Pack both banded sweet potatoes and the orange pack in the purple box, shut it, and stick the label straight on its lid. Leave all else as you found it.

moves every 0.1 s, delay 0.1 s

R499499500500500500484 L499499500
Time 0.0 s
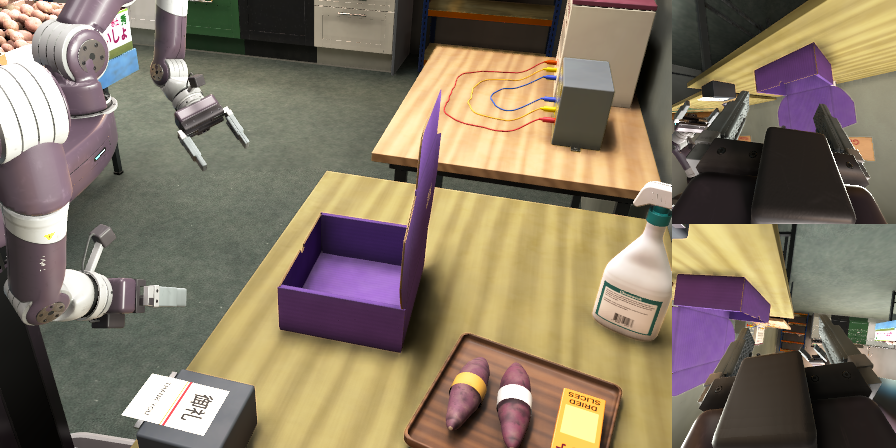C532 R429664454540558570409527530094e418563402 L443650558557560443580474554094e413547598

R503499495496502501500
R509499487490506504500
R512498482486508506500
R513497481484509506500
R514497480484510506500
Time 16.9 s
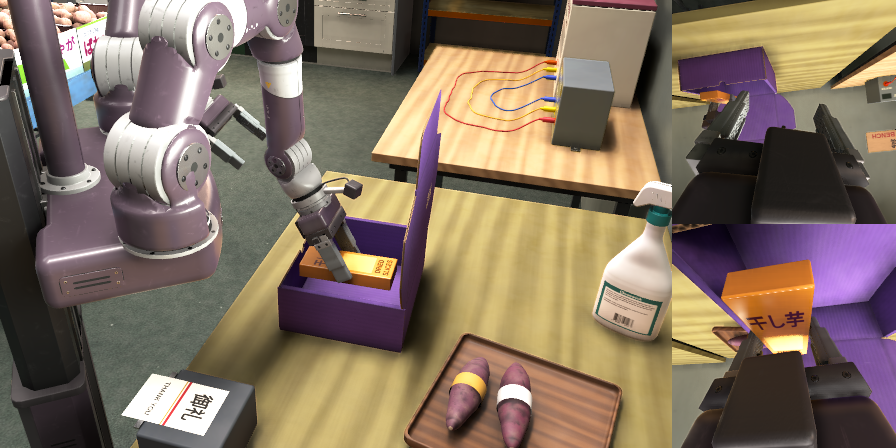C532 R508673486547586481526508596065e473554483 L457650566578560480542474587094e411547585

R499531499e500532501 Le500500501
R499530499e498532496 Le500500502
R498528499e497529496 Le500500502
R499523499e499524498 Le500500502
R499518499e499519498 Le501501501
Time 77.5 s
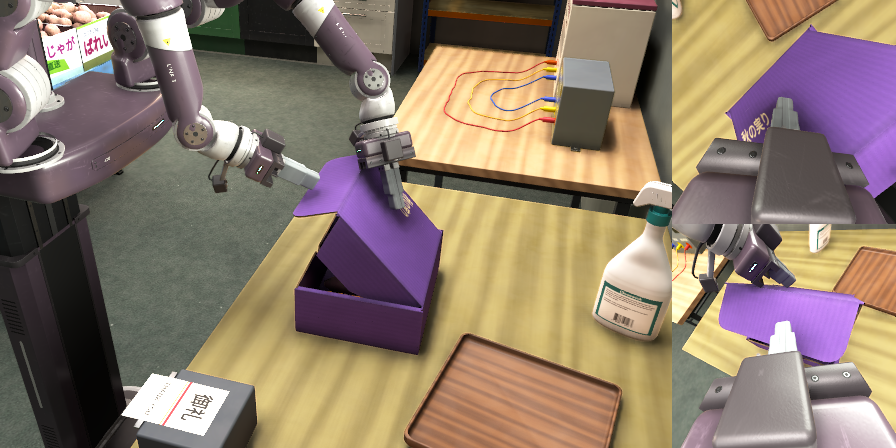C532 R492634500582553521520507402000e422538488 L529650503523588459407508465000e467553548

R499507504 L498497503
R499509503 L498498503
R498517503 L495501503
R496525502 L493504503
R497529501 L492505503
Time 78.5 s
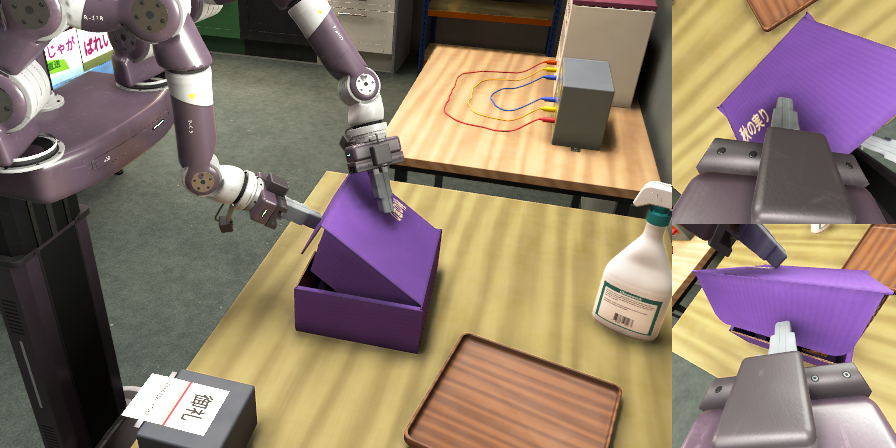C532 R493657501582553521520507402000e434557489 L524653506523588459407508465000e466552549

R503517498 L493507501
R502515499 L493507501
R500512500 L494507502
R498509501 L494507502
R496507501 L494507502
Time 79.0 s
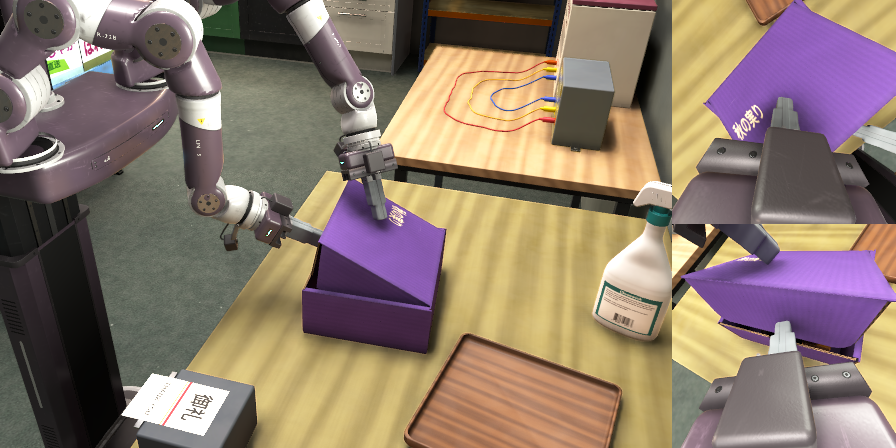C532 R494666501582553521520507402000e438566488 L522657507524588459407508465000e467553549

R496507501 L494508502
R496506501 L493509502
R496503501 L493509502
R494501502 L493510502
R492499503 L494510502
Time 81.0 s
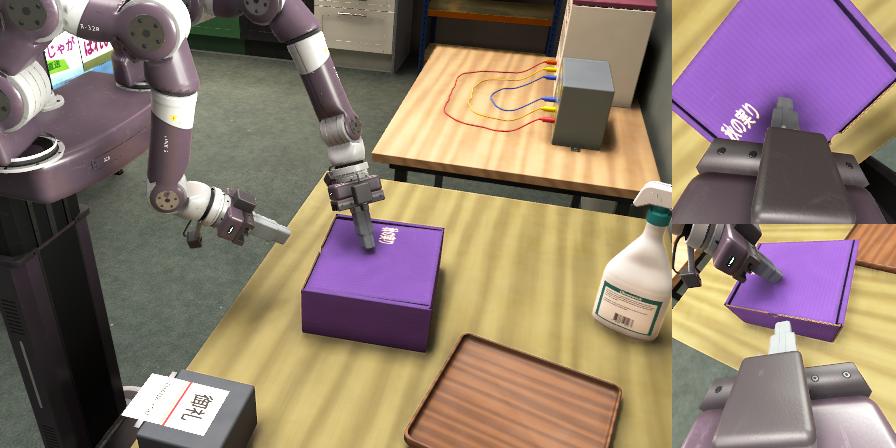C532 R478662498582553521520507402000e434562485 L517674508524588459407508465000e470564547

R494500483506505500530 L498490501
R488500467512510500500 L498479503500501500500
R484500460515513499500 L501471511498504500500
R483501460515513499500 L500471521497507500500
R483502463514512499500 L501472531496509499500
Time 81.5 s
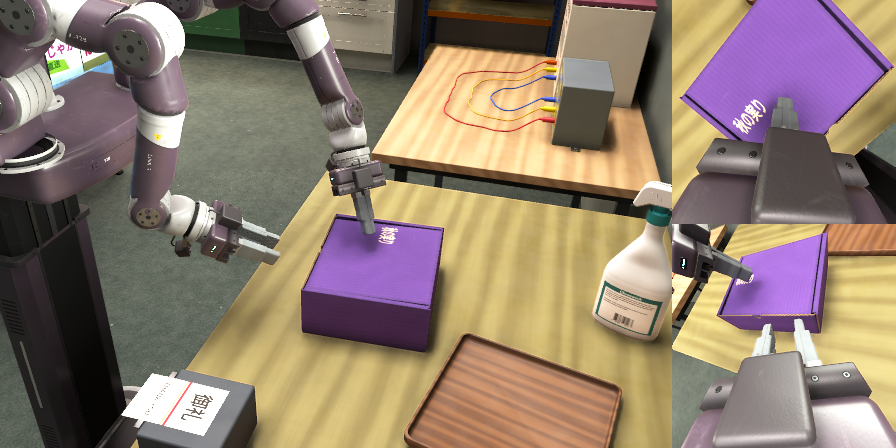C532 R474662485585550518506523403030e433564475 L517666511522588457406508468000e469558549

R483502464514512499500 L502472537495511499500
R482502465514512498500 L502472539495512500500
R481503465514512498500 L501472538495512500500
R479503466515512498500 L501473538495512499500
R477504467515512498500 L501474535496511499500
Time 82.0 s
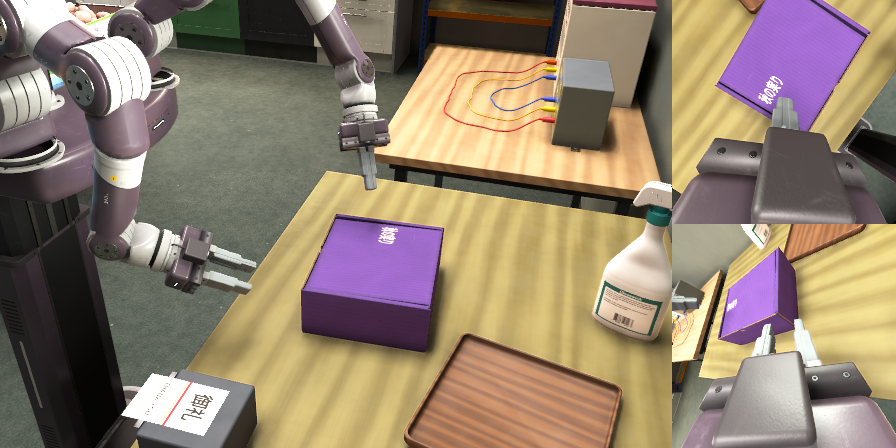C532 R465664466589544511487548413030e425571453 L518652530513583446401507486000e469549566

R477504468514512497500 L500483523498507500500
R476505469514512496500 L500492510499503500500
R475505471514512496500
R474505471514512496500
R473505473514511495500
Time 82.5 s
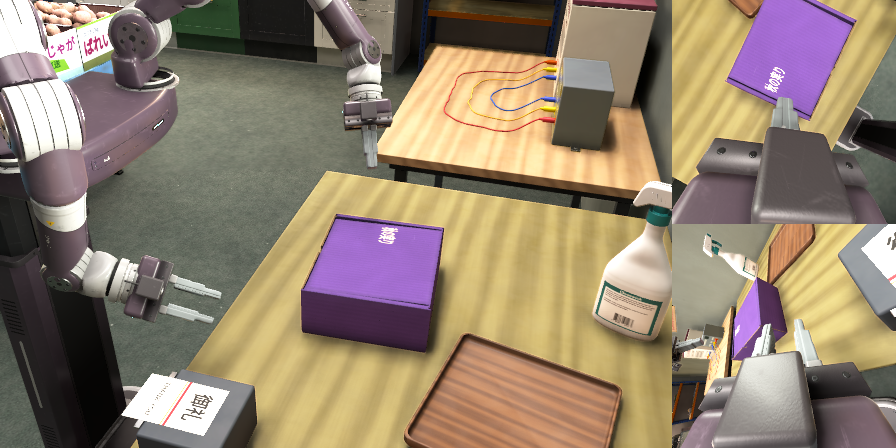C532 R452666449593536501474570434030e409578434 L519646538509581442400507495000e468546574

R472505473515511494500
R472505474515511494500
R471505475514511494500
R471506476514510493500
R470506478514510493500
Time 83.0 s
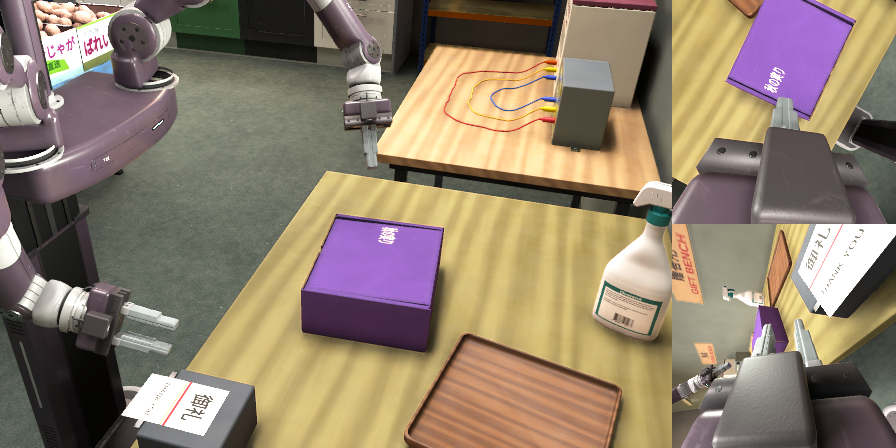C532 R438669435596526491472588461030e387587422 L519646538509581442400507495000e468546574

R469506480514510493500
R469506480514510493500
R470507482514510492500
R472507482514510492500 L499500501
R484506482512509492500
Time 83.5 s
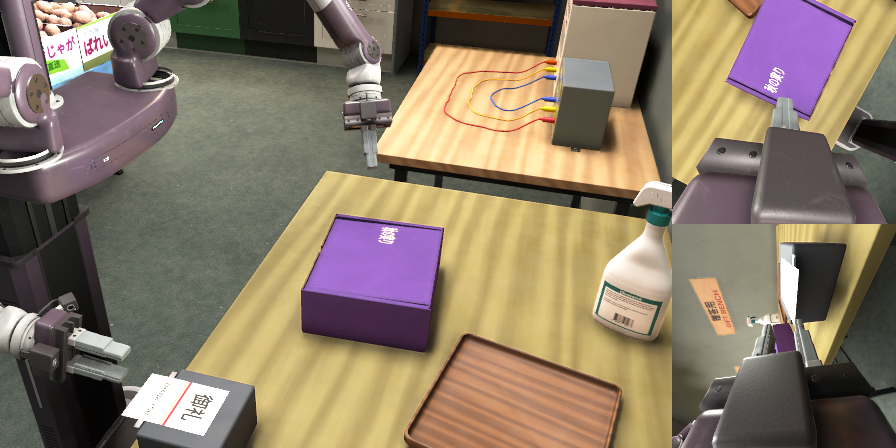C532 R422673425596517479481598490030e364596420 L519646537509581442400507495000e468546574

R498504483510507494500
R503502489505504496500
hold
L499499501
hold
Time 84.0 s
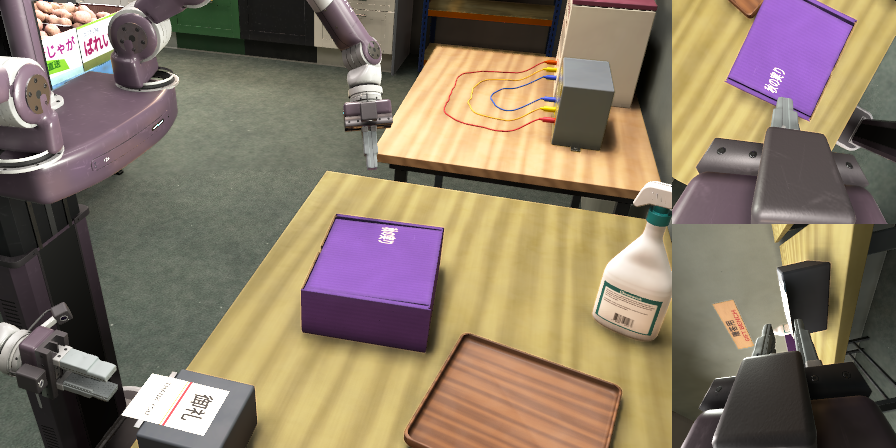C532 R420675418595512472489599503030e361601420 L519646537509581442400507495000e468547574

hold
hold
hold
R500499502
R500499502
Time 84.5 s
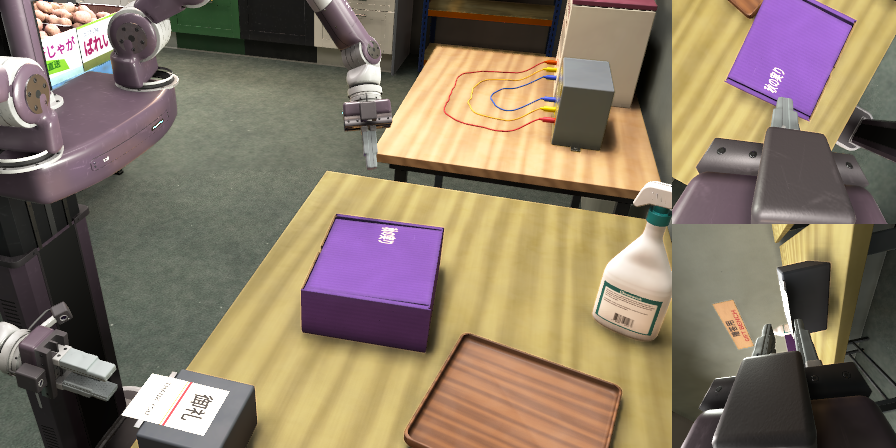C532 R420675418595512472488599503030e361601420 L519646537509581442400507495000e468547574

hold
hold
R507503500
R515507499
R519507498
R518504497
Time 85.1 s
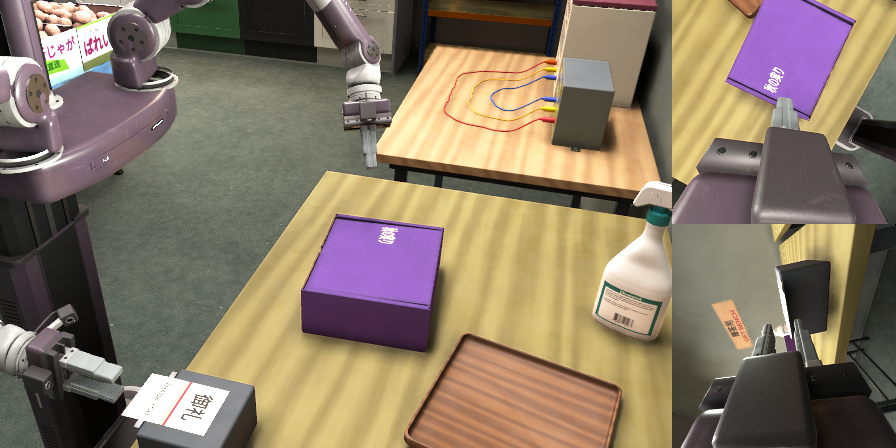C532 R423677418595512472488599503030e366603419 L519646537509581442400507495000e468546574

R517501497
R515499497
R512499498
R509499499
R504499500
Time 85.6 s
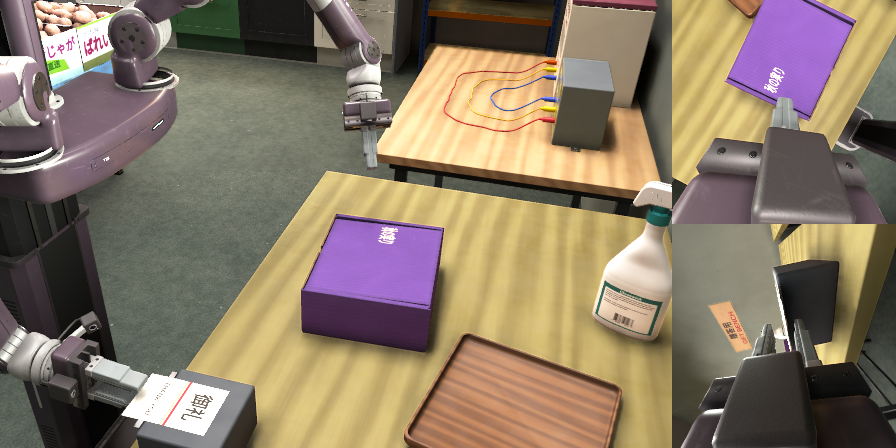C532 R432678416595512472488599503030e377604419 L519646537509581442400507495000e468546574

hold
hold
R499499501500500500470
hold
hold
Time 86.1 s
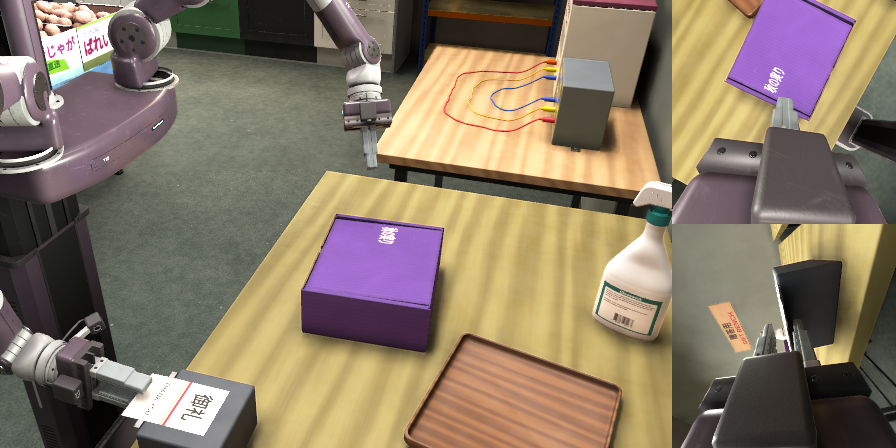C532 R434678416595512472488599503012e378604419 L519646537509581442400507495000e468546574

hold
hold
hold
R497493502
R495486502
R493483503500500500500
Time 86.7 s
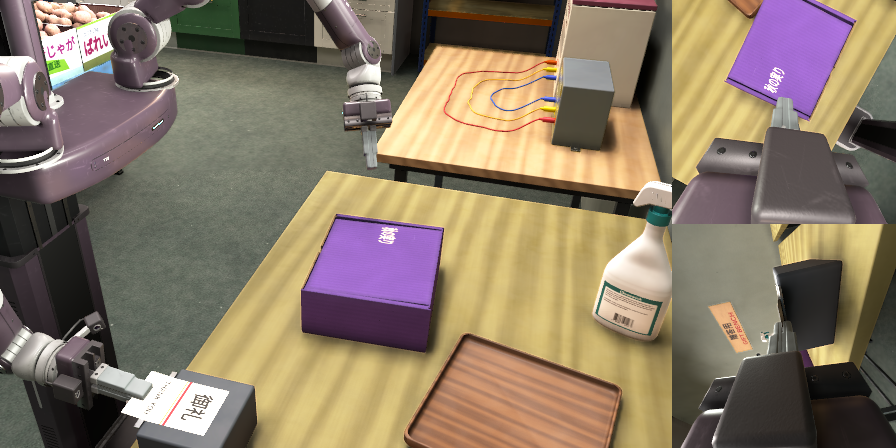C532 R433677416595512472488599503000e378603419 L519646537509581442400507495000e468546574

R493483503
R493483502
R495483503
R502481511500500501500
R511480520500499502500
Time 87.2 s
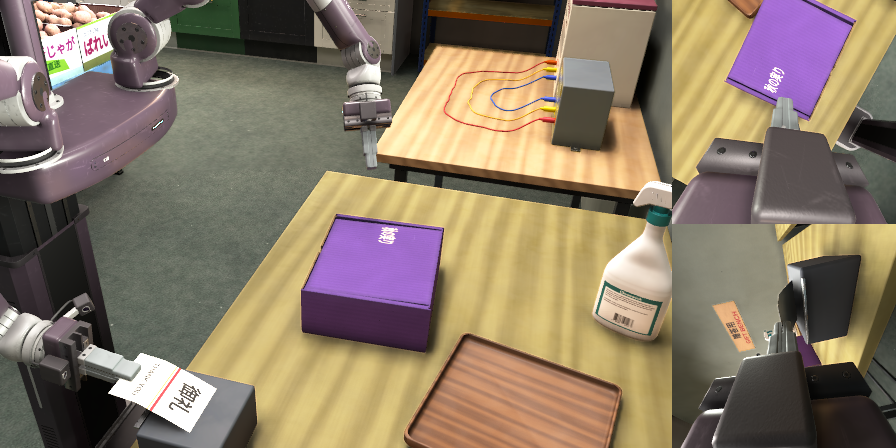C532 R430669417595513472488599503000e375594418 L519646537509581442400507495000e468546574

R523485527501499502500
R533492531501499502500
R537495532501499502500
R537496533500499502500
R536495533500499502500
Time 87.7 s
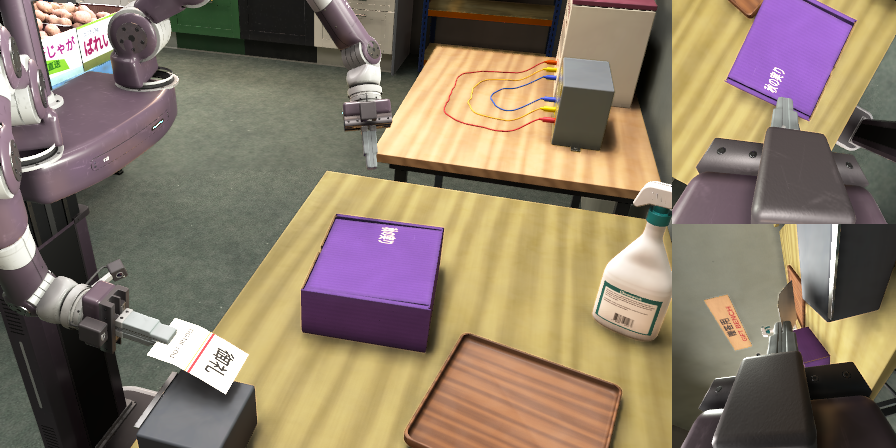C532 R443662430595518474483598505000e395588424 L519646537509581442400507495000e468546574

R536494534
R536494535501499500500
R535494535501498500500
R535494535
R535494535
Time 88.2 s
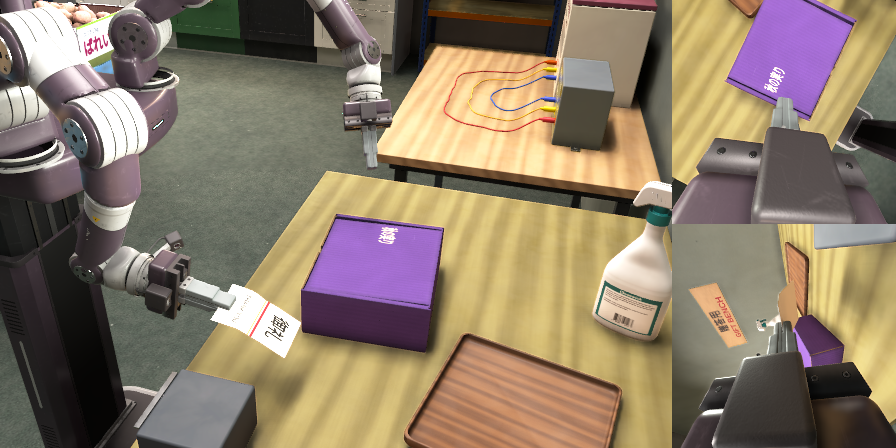C532 R463660447595520476481598505000e427584447 L519646538509581442400507495000e468546574

R535494535500500501500
R534494534
R533494534500499500500
R534495535
R534495535
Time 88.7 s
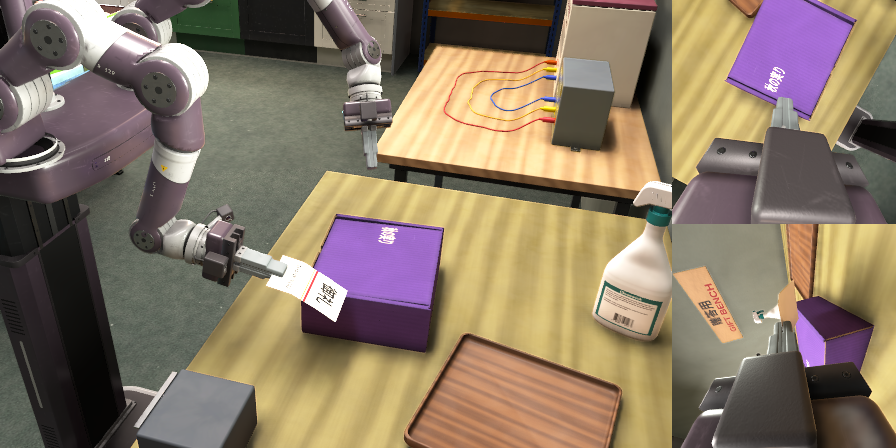C532 R482658465595521476480598505000e440578477 L519646538509581442400507495000e468546574

R532495535
R531496535
R532497536500499499500
R531497536
R531497536499499499500
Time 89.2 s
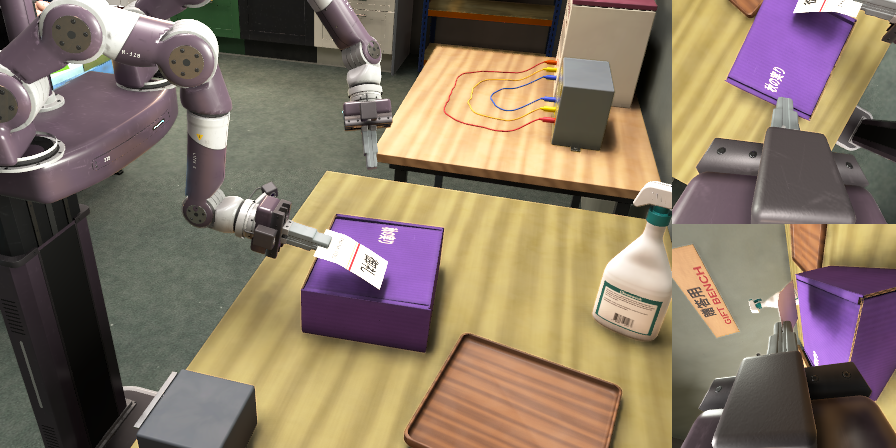C532 R500656484595520477481598505000e442576497 L519646538509581442400507495000e468546574

R527498533499499499500
R523498528
R513498516500500499500
hold
R498499499
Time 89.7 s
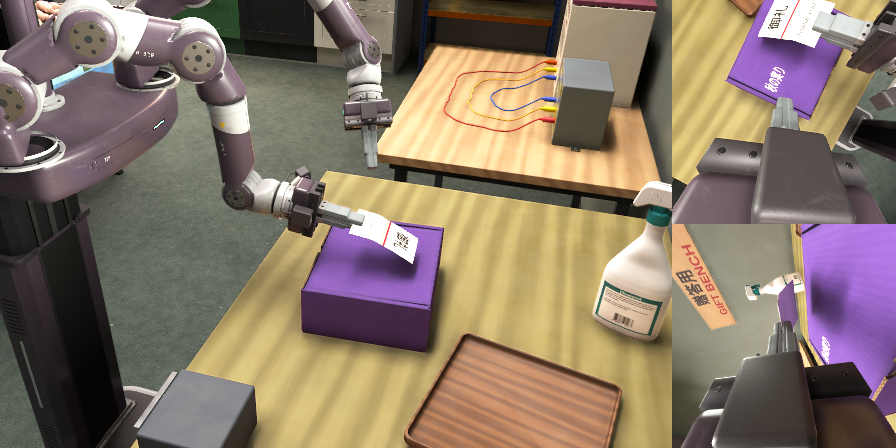C532 R514655500596518477483598504000e442578509 L519646538509581442400507495000e468546574

hold
hold
hold
R499499498
R499499497
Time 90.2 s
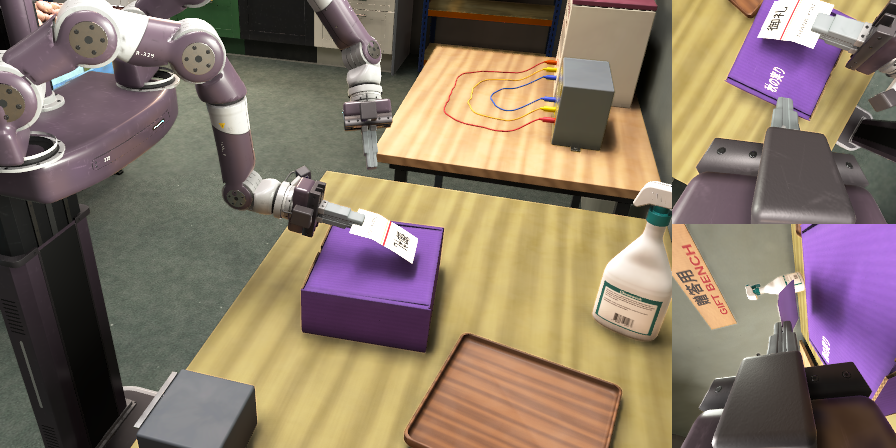C532 R514655500596517477483598504000e442578509 L519646538509581442400507495000e468546574

hold
hold
R498499499
hold
R497504499 L502502491
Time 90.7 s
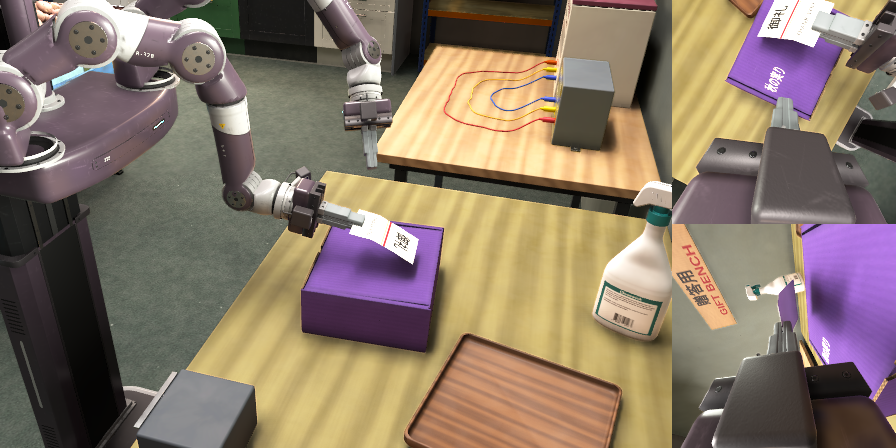C532 R514655499596518477483598504000e442578508 L519646538509581442400507495000e468546574

R496513499 L508508476
R495520499 L513513464
R495522498 L515515460
R495519499 L515514460
R494514500 L514513461
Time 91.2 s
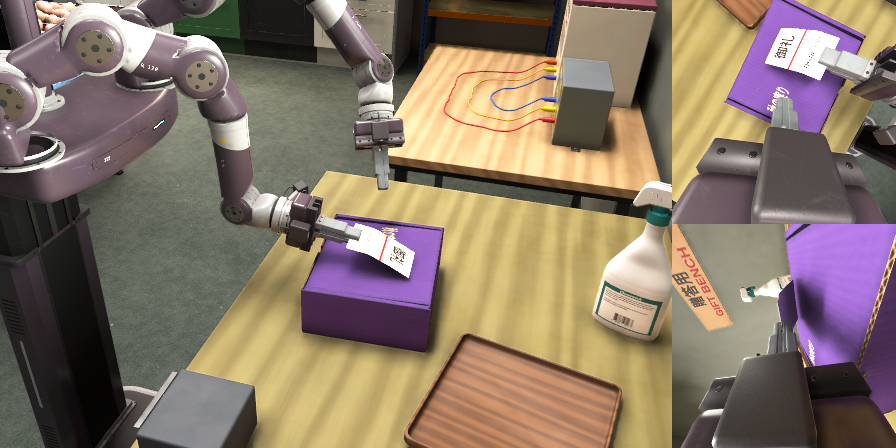C532 R512664499596518477483598504000e443585508 L525652523508581442400507495000e472553566

R494511501 L512514462
R494510500 L511515464
R496509500 L508517467
R496509500 L504519470
R496507501 L499522474
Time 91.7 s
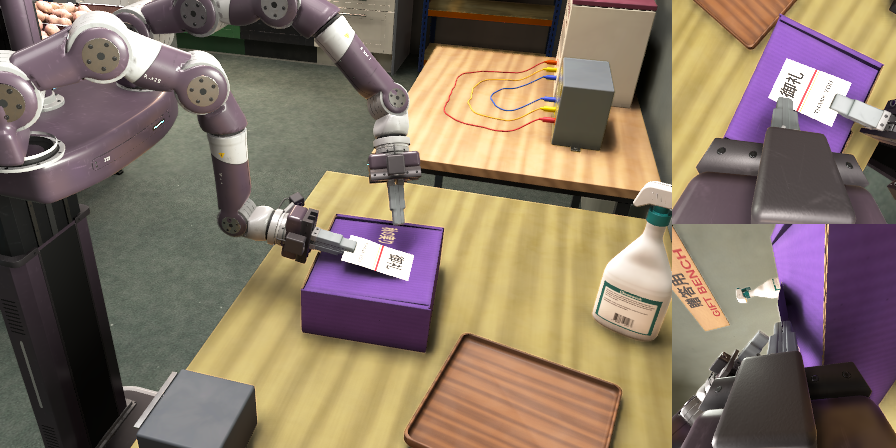C532 R510670499596517477483598504000e443592509 L531661505508581442400507495000e475567555

L496523477
L495520483
L496515490
L498512495
L498511498
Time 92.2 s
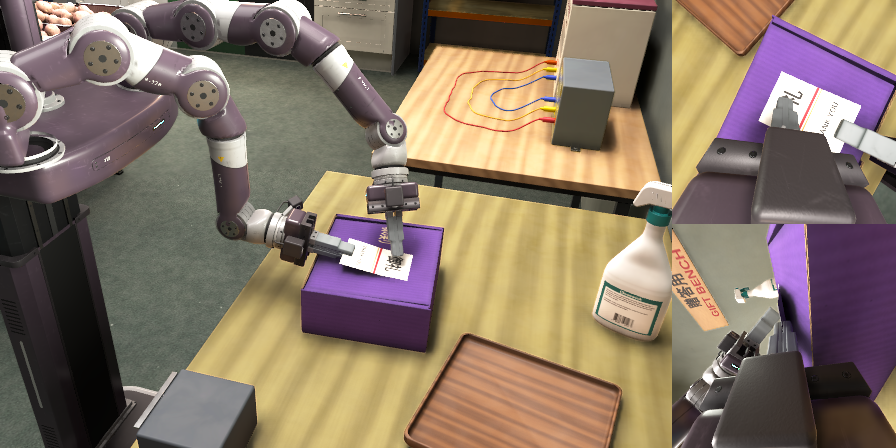C532 R510672499596517477483598504000e442594510 L530672496509581442400507495000e475578549

L499507500
hold
hold
hold
hold
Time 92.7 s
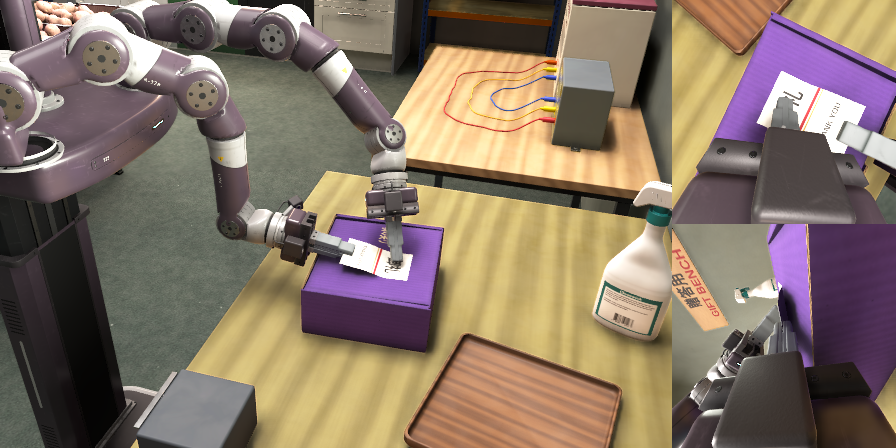C532 R510672499596517477483598504000e442594509 L530673496509581442400508495000e476581548

R499499500500499500513 L499504500500500500500
R499498500
R499497500
R497498500
R491498501
